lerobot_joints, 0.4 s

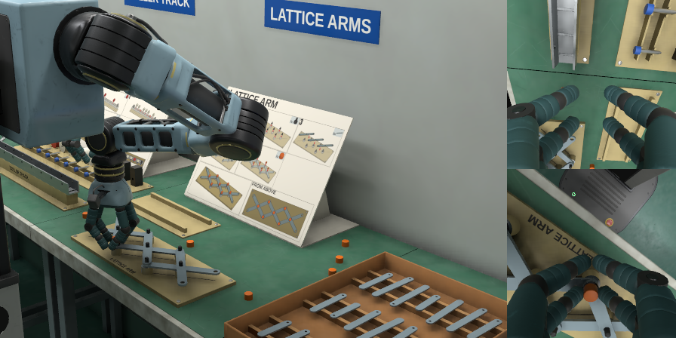R joints 58 9 -110 113 52 -82 -15, 201 32 47, -2 0 -100, -60 80 1, 0, tips 19 -8 131, 19 9 130, -19 14 131, -19 -15 131. L joints 76 93 -103 127 -100 63 39, 328 335 131, 2 -14 -99, 100 9 0, 23, tips 19 20 131, 19 -20 131, -19 -20 132, -19 20 131. Torso joints 791. Base. Camera -491 -1167 662, 63 70 -32, 74 -67 1
{"right_j1.pos": 57.7, "right_j2.pos": 9.3, "right_j3.pos": -109.6, "right_j4.pos": 113.3, "right_j5.pos": 51.9, "right_j6.pos": -82.2, "right_j7.pos": -14.9, "right_grip.pos": 0, "right_thumb_x.pos": 18.8, "right_thumb_y.pos": -7.8, "right_thumb_z.pos": 130.5, "right_index_x.pos": 18.6, "right_index_y.pos": 8.8, "right_index_z.pos": 130.2, "right_middle_x.pos": -18.6, "right_middle_y.pos": 13.9, "right_middle_z.pos": 130.8, "right_ring_x.pos": -18.6, "right_ring_y.pos": -15.5, "right_ring_z.pos": 130.9, "left_j1.pos": 76.3, "left_j2.pos": 92.7, "left_j3.pos": -103.2, "left_j4.pos": 126.8, "left_j5.pos": -100.0, "left_j6.pos": 62.9, "left_j7.pos": 39.5, "left_grip.pos": 21, "left_thumb_x.pos": 18.7, "left_thumb_y.pos": 19.8, "left_thumb_z.pos": 131.2, "left_index_x.pos": 18.6, "left_index_y.pos": -19.8, "left_index_z.pos": 131.3, "left_middle_x.pos": -18.6, "left_middle_y.pos": -20.5, "left_middle_z.pos": 131.7, "left_ring_x.pos": -18.6, "left_ring_y.pos": 20.1, "left_ring_z.pos": 131.3, "t1.pos": 791.0, "forward.pos": 0.0, "left.pos": 0.0, "turn_left.pos": 0.0}

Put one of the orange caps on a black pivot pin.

{"right_j1.pos": 58.2, "right_j2.pos": 9.6, "right_j3.pos": -109.1, "right_j4.pos": 114.4, "right_j5.pos": 52.4, "right_j6.pos": -83.0, "right_j7.pos": -14.5, "right_grip.pos": 17, "right_thumb_x.pos": 18.8, "right_thumb_y.pos": -17.7, "right_thumb_z.pos": 131.5, "right_index_x.pos": 18.6, "right_index_y.pos": 17.0, "right_index_z.pos": 131.5, "right_middle_x.pos": -18.6, "right_middle_y.pos": 17.5, "right_middle_z.pos": 131.0, "right_ring_x.pos": -18.6, "right_ring_y.pos": -17.0, "right_ring_z.pos": 131.1, "left_j1.pos": 76.3, "left_j2.pos": 92.7, "left_j3.pos": -103.2, "left_j4.pos": 126.8, "left_j5.pos": -100.0, "left_j6.pos": 62.9, "left_j7.pos": 39.5, "left_grip.pos": 21, "left_thumb_x.pos": 18.7, "left_thumb_y.pos": 19.5, "left_thumb_z.pos": 131.4, "left_index_x.pos": 18.6, "left_index_y.pos": -20.5, "left_index_z.pos": 131.4, "left_middle_x.pos": -18.6, "left_middle_y.pos": -21.0, "left_middle_z.pos": 131.5, "left_ring_x.pos": -18.6, "left_ring_y.pos": 20.6, "left_ring_z.pos": 131.2, "t1.pos": 791.0, "forward.pos": -0.1, "left.pos": 0.0, "turn_left.pos": 0.0}
